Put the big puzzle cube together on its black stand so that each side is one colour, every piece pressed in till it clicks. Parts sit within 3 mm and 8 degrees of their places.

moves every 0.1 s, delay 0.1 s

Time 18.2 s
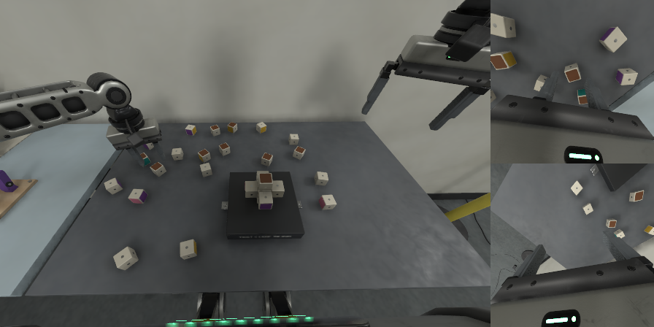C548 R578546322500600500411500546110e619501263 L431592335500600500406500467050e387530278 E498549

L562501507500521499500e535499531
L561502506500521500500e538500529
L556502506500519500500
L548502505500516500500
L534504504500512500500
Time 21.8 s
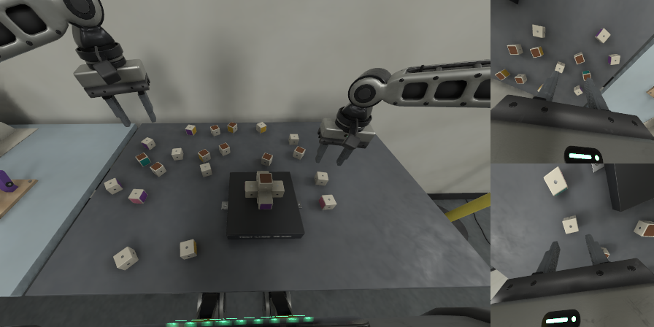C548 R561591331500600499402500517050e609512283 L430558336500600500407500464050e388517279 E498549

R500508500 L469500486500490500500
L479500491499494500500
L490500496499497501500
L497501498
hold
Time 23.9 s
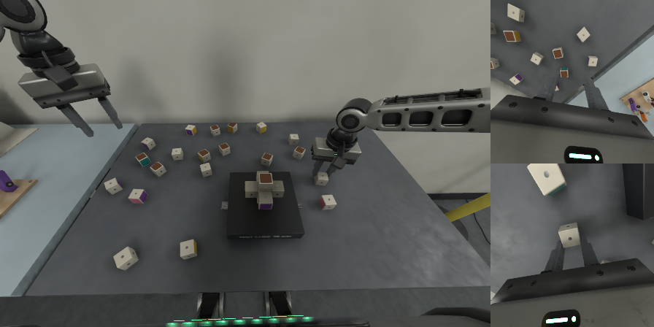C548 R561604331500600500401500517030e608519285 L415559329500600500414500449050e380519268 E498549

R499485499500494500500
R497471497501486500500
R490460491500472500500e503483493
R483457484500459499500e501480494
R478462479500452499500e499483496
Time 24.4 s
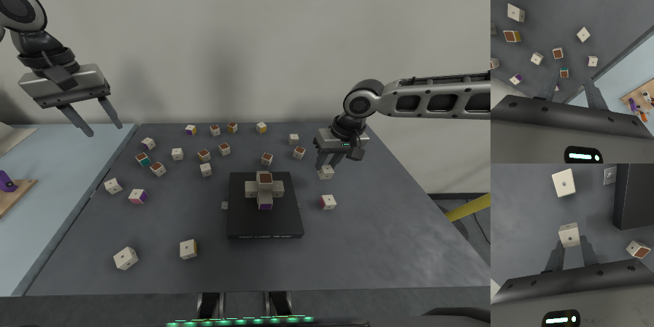C548 R558591328500600501401500486030e610514282 L415559329500600500414500449050e380519268 E498549

R475470476499451500500e497488499
R473478475499451500500e494490503
R472483473500450500500e492491505
R471489473500450500500e490493508
R471493473500450500500e486495511
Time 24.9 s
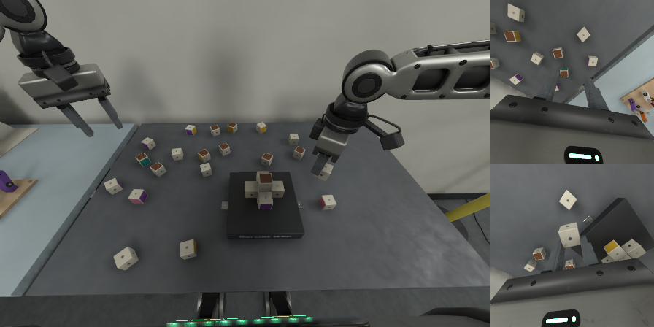C548 R544577314500600501452501412030e608507282 L415559329500600500414500449050e380519268 E498549

R471497472499450500500e485496513
R471499470499451500500e483497514
R471501469500451500500e481497515
R472502467500451500500e479498516
R473503464500451500500e476498517
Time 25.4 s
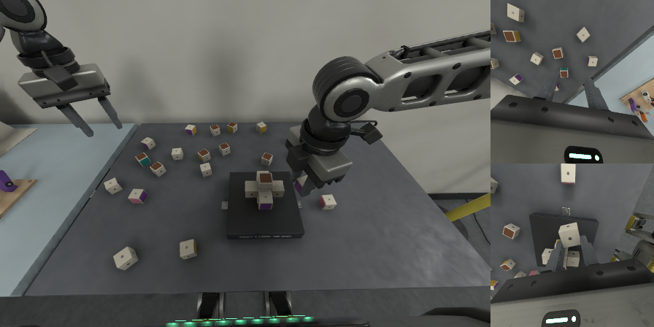C548 R529576298500600500543500410030e599505289 L415558329500600500414499449050e380519268 E498549

R474505463500451500500e472499518
R474507464499451500500e467500519
R475509469499452500500e464502518
R479510488500458501500
R485512508500468501500
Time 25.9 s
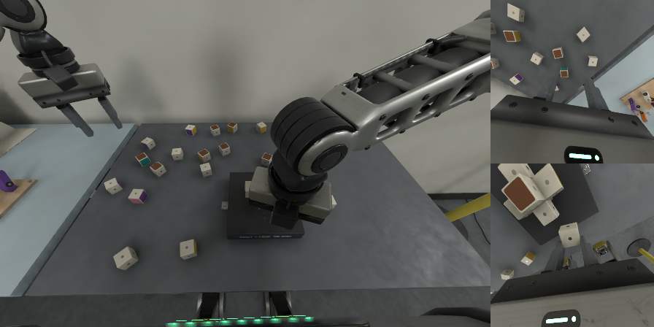C548 R515579280501600500598499479030e582504299 L415558329500600500414500449050e380519268 E498549

R492514512499482500500
R498513506500494500500
R500508501
hold
hold
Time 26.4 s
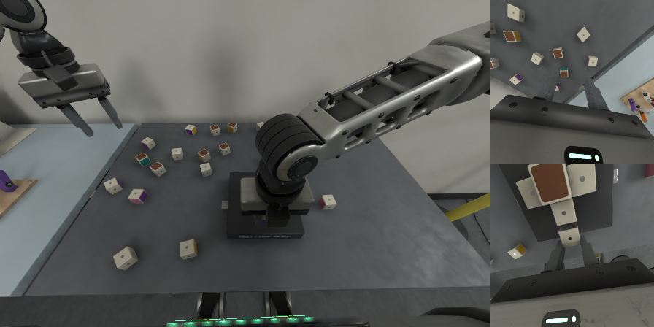C548 R512585284500600500600500501030e578509302 L415558329500600500414500449050e380519268 E498549

hold
R500513502
R500525503
R500523503
R500513504
R500506509
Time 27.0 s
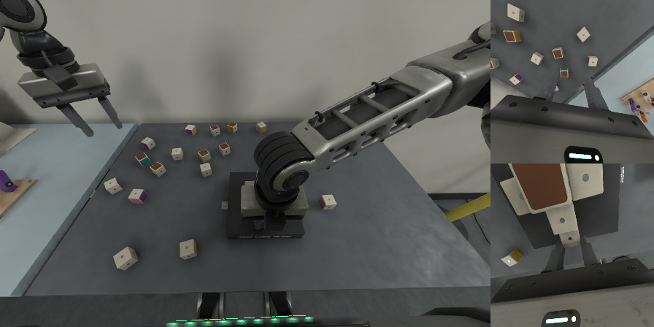C548 R512593285500600500600500501030e577514304 L415558329500600500414500449050e380519268 E498549

R500502513
R500501513
R500501510500500500515
R500501505500500500509
R500500500
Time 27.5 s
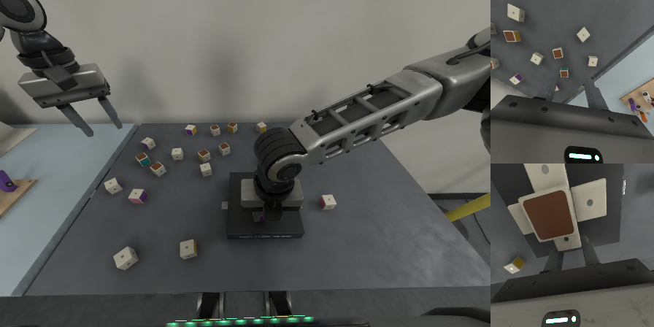C548 R512594290500600500600500501045e578515304 L415558329500600500414500449050e380519268 E498549

R500499492503500500500
R500500486506500500500
R500500489506500500500e491494502
R500500496506500501469e494494501
hold
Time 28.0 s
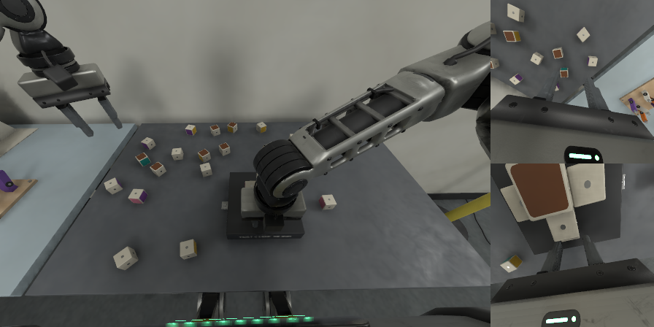C548 R512594287500600506600500501039e576514304 L415558329500600500414500449050e380519268 E498549

hold
hold
R500500502
R500500508
R500500513
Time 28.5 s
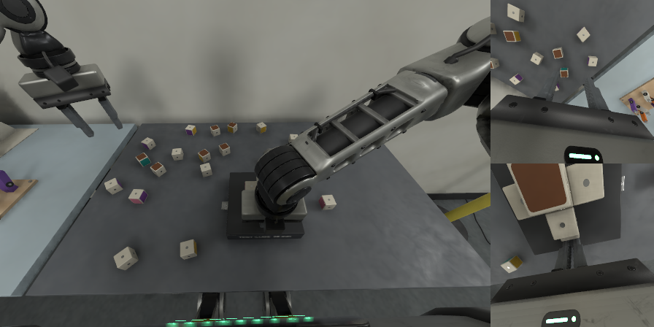C548 R512595287499600510600501501007e575514304 L415559329500600500414500449050e380519268 E498549

R500500513
R500500510
R500500507
R499500507501500499500
R499500507
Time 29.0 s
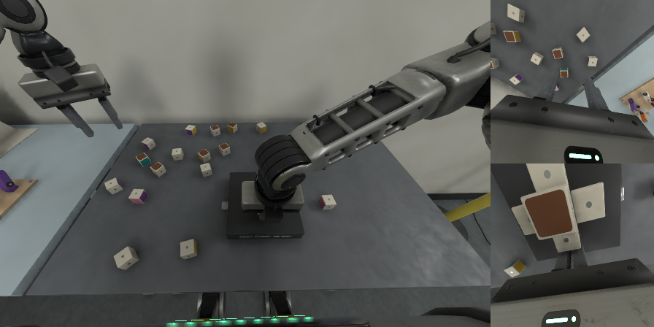C548 R512595291499600509600500501007e577514304 L415559329500600500414500449050e380519268 E498549

hold
hold
R500499499 L505501502500490500500
R501496492502501501500 L510501503500478500500
R503481488501504501500 L516500503500468500500
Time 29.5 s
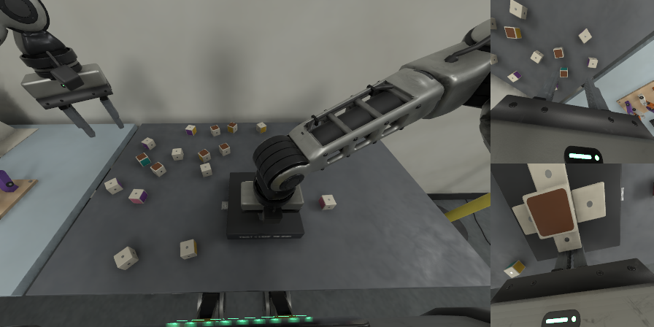C548 R512594291500600509600500501007e576514304 L417559330500600500420500440050e380519269 E498549

R507463491500509501540 L520499502500461500500
R517454499499514501540 L521500502500458500500e507494509
R527453508498518501523 L521500503500457500500
R536458515498521501500 L522499504501456500500
R541465521498523501500e550491464 L522500504500455499500
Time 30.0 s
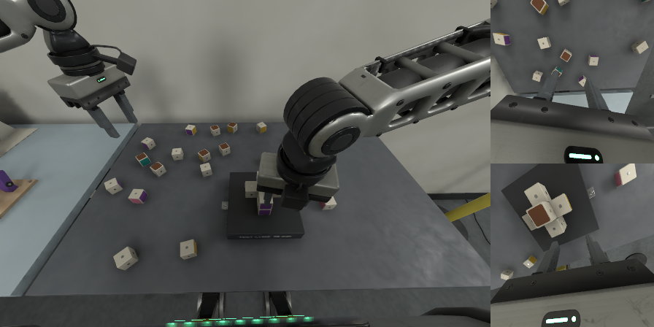C548 R520573290500600508597502478050e588504297 L427558331499600500481500402050e384517274 E498549

R546472523498524501500e547500462 L521501503500456499500
R550477523497525501500e544506460 L521500503500456500500
R553482521497525501500e539511460 L522500503500455500500
R555487519498526501500e534515461 L521500503500455500500
R557492515498526500500e529519463 L521500503500455500500
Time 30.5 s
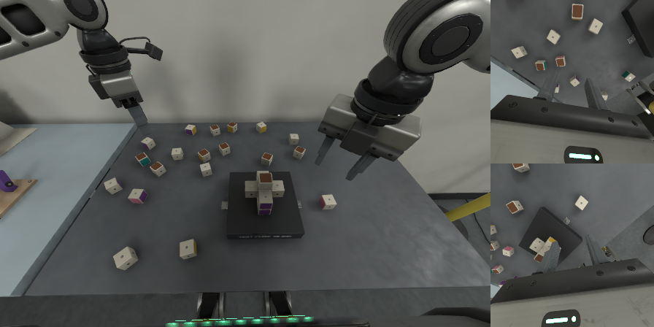C548 R547560302499600504577503437050e612504276 L439558333500600500561500420050e390515280 E498549

R558497511498526500500e524519463 L522501503500455500500
R554500508498524500500 L522503504500455500500
R546500505498521500500 L521505504500455499500
R534500502498516499500 L521508503500454499500e512496509
R523501501499510499500 L521510503500454500500
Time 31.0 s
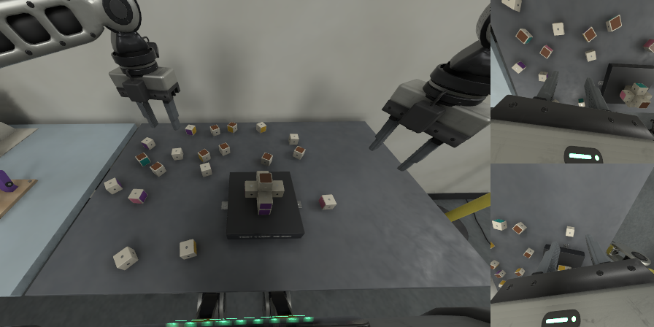C548 R574558306499600501543501410050e625514257 L450560335500600500600500493050e397514286 E498549

R512501501 L521512503500454500500
R504501500500501499500 L520515503500453500500
R500500500 L519518503501453500500
L518521503501453500500e513502509
L518525503500452499500
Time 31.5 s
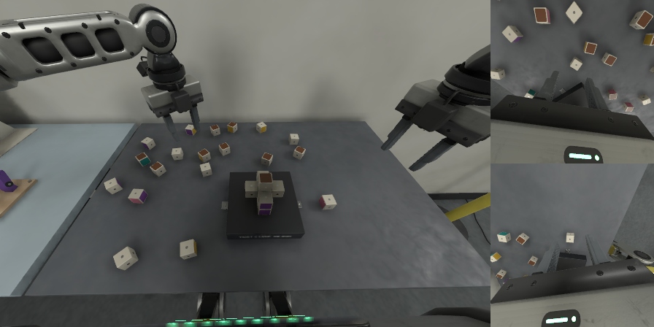C548 R578558306500600500538500407050e626517254 L462568336500600500570500572050e404514292 E498549

L516529503500452499500
L514534502500452500500
L512536502500452500500
L508536501501458500500e506513504
L504533500501466500500e506511504
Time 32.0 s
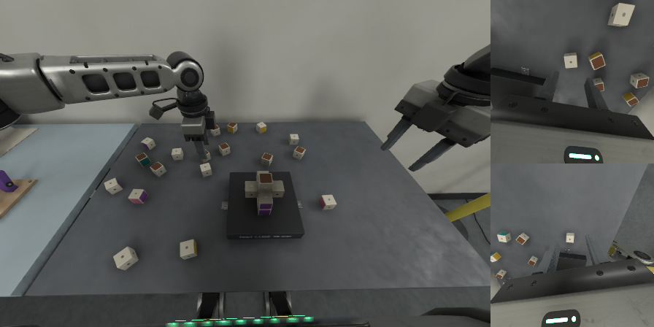C548 R578559306500600500538500407050e626516254 L469586337500600499488500599050e410521296 E498549

L502525500500480500500
L501517500500493499500
L500509500
hold
hold
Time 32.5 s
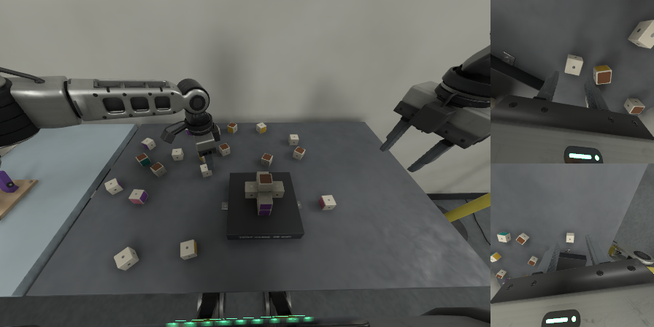C548 R578559307500600500538500407050e626517254 L470596338500600500464500593050e412526297 E498549

L500510500500500500500
L500520499500499500500
L500520499
L500513500
L500508500
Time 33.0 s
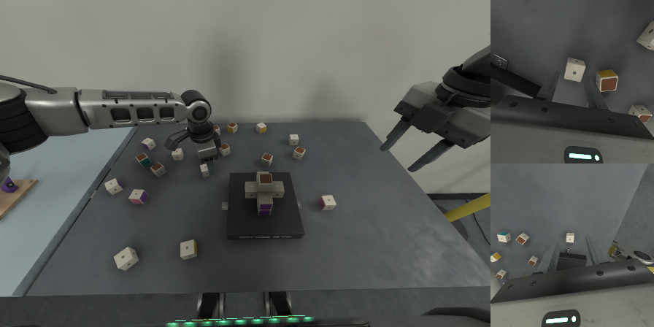C548 R578559306500600500538500407050e626517254 L470603337500600500463500593050e413529298 E498549

L499504500500500500470
L500501500
hold
L500500500
L500498500500501500500
L500489499500507500500
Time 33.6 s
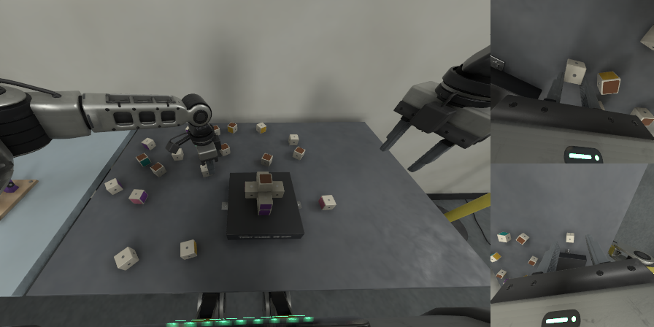C548 R578559307500600500538500407050e626517254 L470605337500600500464500593030e413531298 E498549

L501479498500515500500
Re500501500 L502473496500529500500e498484499
L505472493500540501500e497483498
L506474490500545501500e499487499
L508478487500546500500e499490499
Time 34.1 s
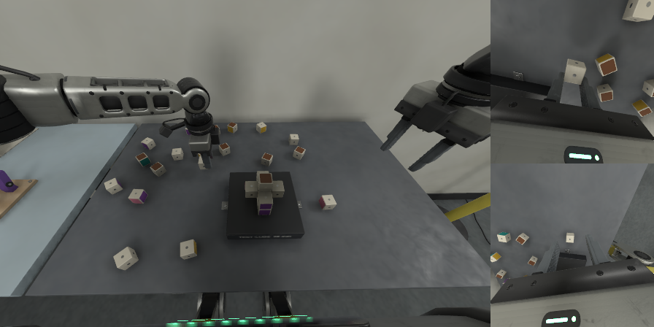C548 R578558306500600500538500407050e626516254 L471593335500600500504500600030e412524297 E498549

L508483486500546500500e499491499
L509486486499546500500e501494500
L510488485499547500500e501495500
L510491484500547500500e503497501
L510494484500546500500e503497501
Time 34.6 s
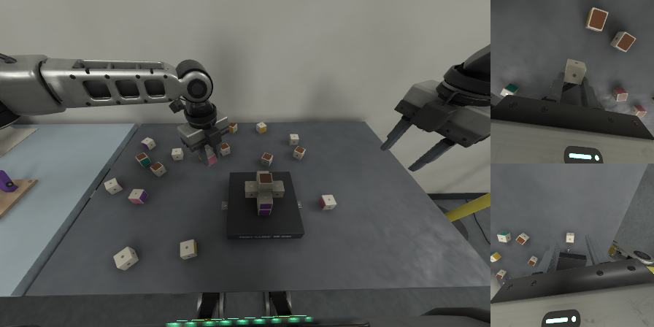C548 R578559307500600500538500407050e626517254 L475585329500600500573500568030e411520297 E498549

L510496484500546500500
L510499483500546500500
L510500483500546500500
L511500484500546500500
L511500484500546501500e506499503
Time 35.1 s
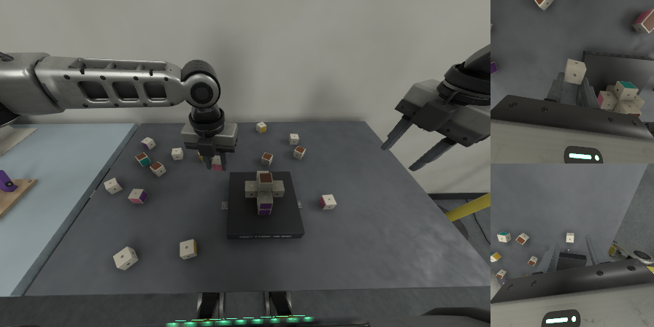C548 R578558307500600500538500407050e626516254 L481582320500600500599500488030e413520297 E498549

L510500483500546501500e507498503
L510500483499546500500e505498502
L510500483499547500500
L510500484500546500500
L509500486500540500500
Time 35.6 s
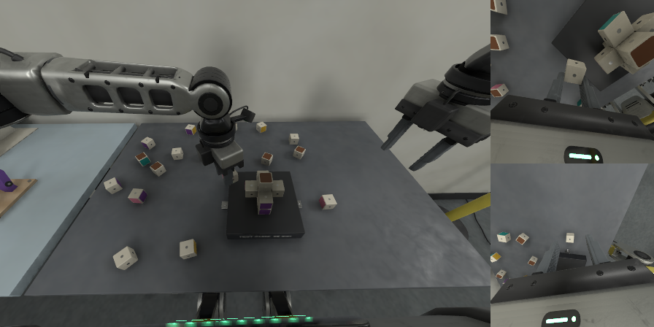C548 R578558306500600500538500407050e626516254 L487582310500600500547500412030e416519299 E498549

L507502488500531500500
L504506494500518500500
L501510498
L500507500
hold
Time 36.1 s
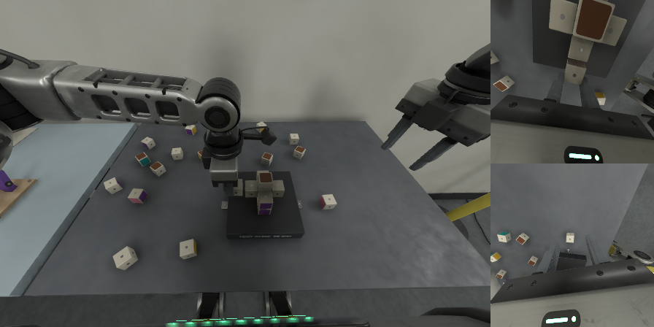C548 R578558307500600500538500407050e626516254 L490584305500600500501500400030e418521300 E498549

L500500500
hold
L500503500
L501514500
L502525500
L503522500e504509502
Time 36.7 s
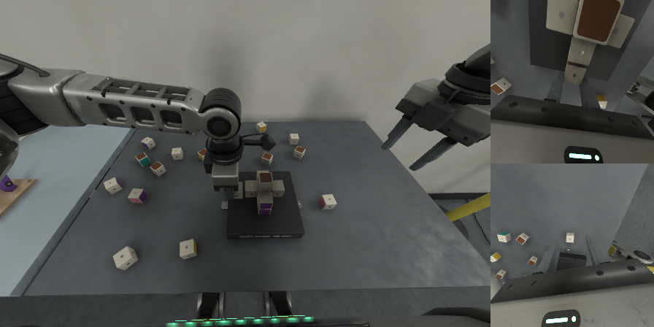C548 R578558307500600500538500407050e626516254 L490589305500600500502500400030e419523300 E498549

L504513500
L509506501
L513503500
L513501500
L510501500500501500514
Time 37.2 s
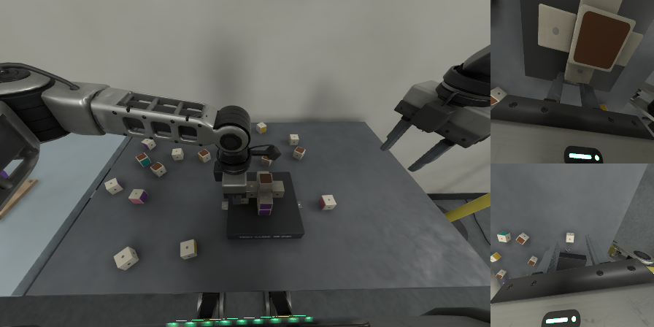C548 R578559307500600500538500407050e626517254 L495595305500600500502500400030e423527302 E498549

L505501500500501500509
L500500500500500499500
L492500500500500497500
L486499500500500495500
L490499500500500493500
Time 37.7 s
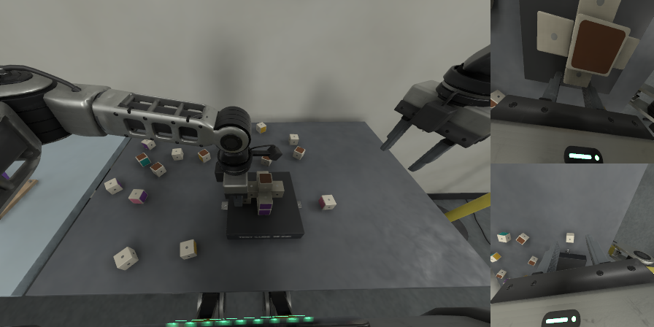C548 R578559306500600500538500407050e626517254 L495595305502600500501500400039e423528302 E498549

L497499500500500493469
hold
hold
hold
L501500500
L507501500
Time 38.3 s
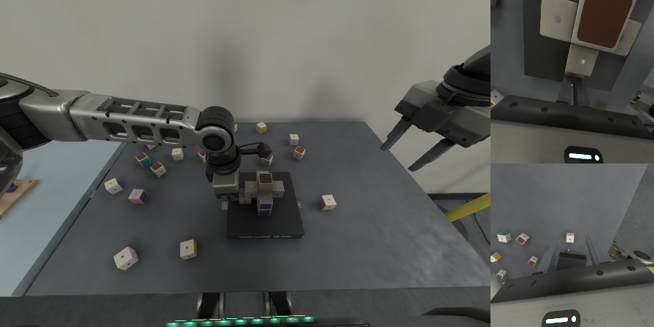C548 R578559307500600500538500407050e626516254 L493594305510600500501500400007e416529299 E498549

L513501500
L513500500
L509499500
L506500500
L507500500
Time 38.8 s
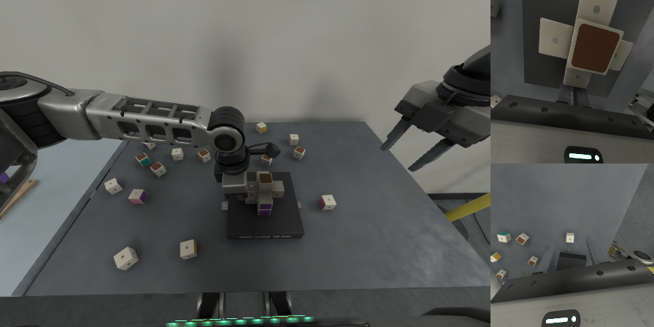C548 R578559307500600500538500407050e626517254 L497595305509600500501500400007e421529301 E498549

L507499500
L507499500
hold
hold
L499499500
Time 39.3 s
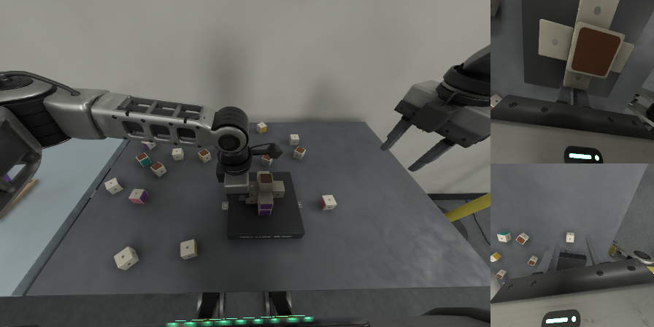C548 R578559307500600500538500407050e626517254 L497595305508600500502500400007e422529301 E498549

L489498500
L473496501e474493490
L461495503500501500540
L450496504500502502540
L442498504500502503538
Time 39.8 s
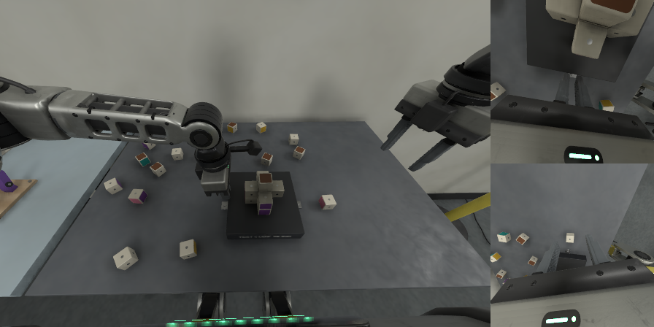C548 R578559306500600500538500407050e626516254 L484593306509600500500500400028e411527297 E498549

L439500504500502503500
L439500504500502503500
L439500505500502503500e461495461
L439500505500501503500e466495460
L439500505500501503500e471498460
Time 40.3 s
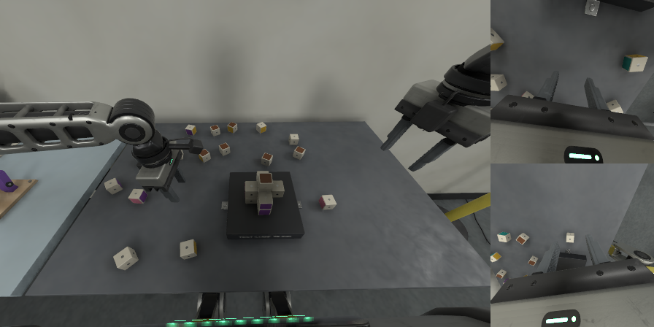C548 R578559307500600500538500407050e626516254 L451593309504600500497500400050e387526279 E498549

L441500504500502503500e475501461
L448500504500502502500e483501467
L458502503500501502500e488501475
L476506502e494503487
L492510501e500502498
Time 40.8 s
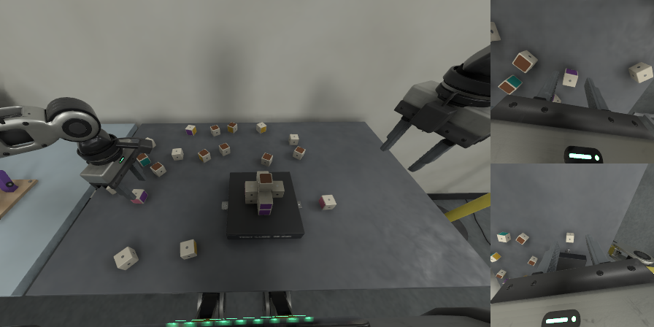C548 R578559306500600500538500407050e626517254 L424594310501600500494500400050e375526259 E498549

L500508500
hold
hold
hold
L501511501500501500500
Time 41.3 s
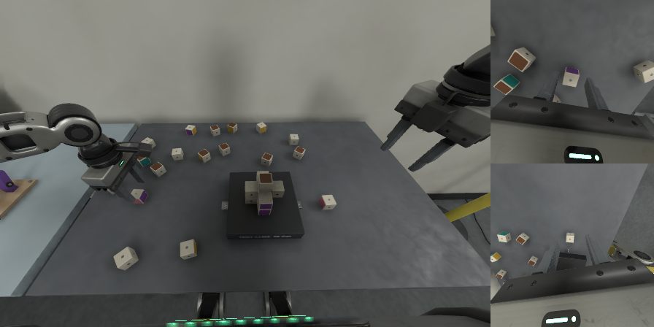C548 R578559307500600500538500407050e626516254 L424596310500600500494500400050e375526259 E498549

L501520501
L501517500
L500508500500500500470
L500503500
hold
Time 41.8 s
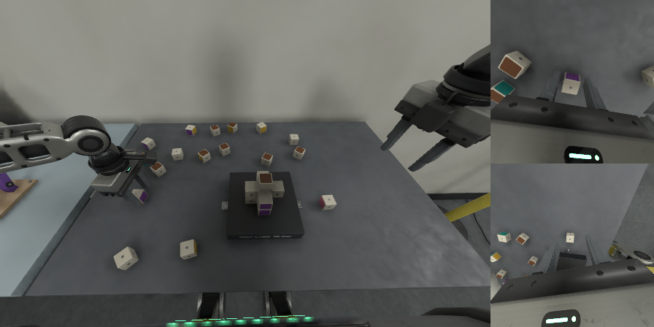C548 R578559307500600500538500407050e626516254 L424602311500600500493500400031e376528260 E498549

hold
L500498500
L500487500499501498500
L501474500497502496500
L503460499494504492500
L505449498492506487500
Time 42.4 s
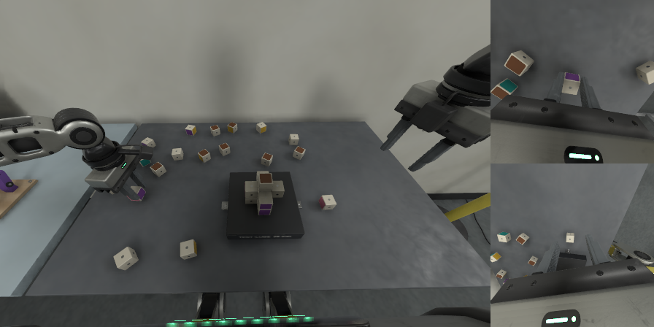C548 R578559307500600500538500407050e626516254 L424597311503600498492498400030e375527259 E498549

L508445497490508484500
L512447496489509482500
L518449495489510479500e503491506
L522452494489510476500e504491508
L526460492488510474500
